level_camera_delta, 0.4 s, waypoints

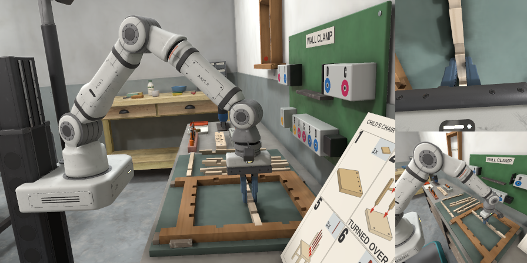R 112 349 762, 0 100 0, -100 0 3, 14. Camera 383, -2 21 98, 100 8 0

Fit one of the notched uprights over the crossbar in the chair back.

R500501500500500500515
